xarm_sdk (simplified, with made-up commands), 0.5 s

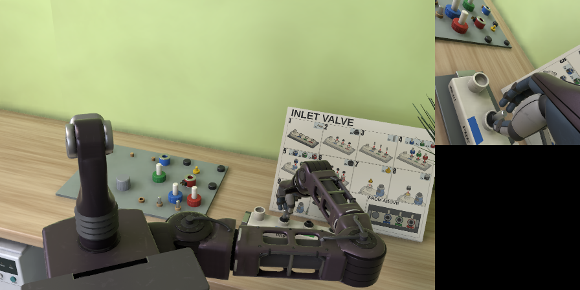R 297 -509 83, 1 0 -100, 99 -10 1, 20, tips 13 23 105, 20 55 105, 5 55 105, -8 34 51, -18 33 46. Base. Camera -581 62 877, 79 -33 -51, -36 -93 5
arm.set_servo_cartesian([296.6, -509.4, 83.4, 179.6, 0.0, 84.2])
arm.set_gripper_position(208)
arm.move_thumb(12.6, 22.8, 104.5)
arm.move_index(20.2, 54.9, 105.1)
arm.move_middle(4.8, 55.2, 105.0)
arm.move_ring(-8.0, 34.5, 51.2)
arm.move_little(-18.3, 33.3, 46.3)
base.move(0.0, 0.0, 0.0)

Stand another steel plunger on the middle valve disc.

arm.set_servo_cartesian([315.9, -482.5, 114.4, 179.6, -0.1, 89.9])
arm.set_gripper_position(217)
arm.move_thumb(12.6, 22.7, 104.9)
arm.move_index(20.2, 55.9, 105.1)
arm.move_middle(4.8, 55.8, 105.4)
arm.move_ring(-8.0, 34.5, 54.1)
arm.move_little(-17.6, 32.4, 49.2)
base.move(0.1, -0.2, 0.0)
